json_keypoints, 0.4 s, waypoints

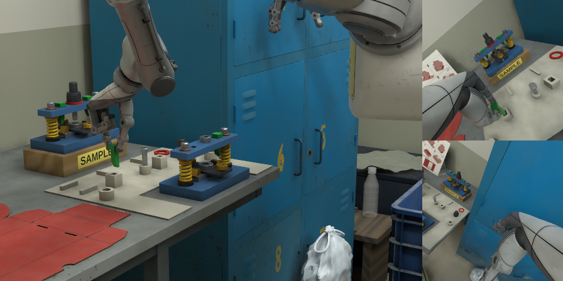R 288 -456 312, -11 12 -99, 94 -31 -14, 104, tips 9 -10 133, 25 112 135, 7 113 135, -11 113 131. L 620 -37 94, 0 0 -100, -93 37 0, 5, tips 16 -35 133, 17 -64 135, 7 -48 68, -11 -47 60. Camera 89 1317 466, 22 -94 -25, -97 -23 -1
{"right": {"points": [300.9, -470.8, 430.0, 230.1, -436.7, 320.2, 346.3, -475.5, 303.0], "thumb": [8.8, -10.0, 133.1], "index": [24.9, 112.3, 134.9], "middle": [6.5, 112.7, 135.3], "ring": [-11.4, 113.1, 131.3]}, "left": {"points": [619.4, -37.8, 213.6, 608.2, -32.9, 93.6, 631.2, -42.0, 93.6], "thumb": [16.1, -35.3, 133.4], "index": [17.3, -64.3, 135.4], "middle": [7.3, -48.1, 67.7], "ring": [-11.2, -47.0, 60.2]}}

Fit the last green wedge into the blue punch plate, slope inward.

{"right": {"points": [300.2, -470.4, 430.4, 229.6, -436.3, 320.5, 345.8, -475.2, 303.4]}, "left": {"points": [580.8, -39.7, 245.7, 579.3, -32.5, 125.5, 590.1, -49.3, 126.0], "thumb": [18.1, -47.4, 129.6], "index": [19.7, -51.0, 130.5], "middle": [7.3, -48.1, 67.5], "ring": [-11.1, -47.1, 60.2]}}
